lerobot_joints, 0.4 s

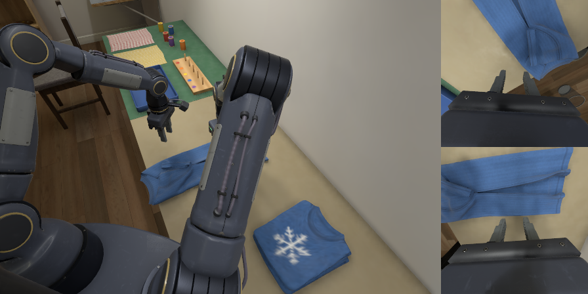R joints -11 51 -2 83 -23 52 -15, 541 -127 912, -1 0 -100, 64 -77 -1, 37. L joints -7 53 8 82 -33 54 -57, 541 103 911, 0 1 -100, -100 1 0, 38. Torso joints 566. Base. Camera -14 -265 1559, 63 18 -75, 26 -97 -2
{"right_j1.pos": -10.5, "right_j2.pos": 51.4, "right_j3.pos": -2.4, "right_j4.pos": 83.1, "right_j5.pos": -23.1, "right_j6.pos": 51.5, "right_j7.pos": -15.1, "right_grip.pos": 34, "left_j1.pos": -6.8, "left_j2.pos": 53.2, "left_j3.pos": 8.0, "left_j4.pos": 82.2, "left_j5.pos": -33.4, "left_j6.pos": 54.3, "left_j7.pos": -56.6, "left_grip.pos": 35, "t1.pos": 566.5, "forward.pos": 0.0, "left.pos": 0.0, "turn_left.pos": 0.0}

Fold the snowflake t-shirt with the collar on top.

{"right_j1.pos": -10.5, "right_j2.pos": 51.5, "right_j3.pos": -2.3, "right_j4.pos": 83.0, "right_j5.pos": -23.1, "right_j6.pos": 51.6, "right_j7.pos": -15.1, "right_grip.pos": 34, "left_j1.pos": -6.8, "left_j2.pos": 53.3, "left_j3.pos": 8.0, "left_j4.pos": 82.1, "left_j5.pos": -33.3, "left_j6.pos": 54.3, "left_j7.pos": -56.6, "left_grip.pos": 35, "t1.pos": 566.5, "forward.pos": 39.3, "left.pos": 105.8, "turn_left.pos": -13.6}
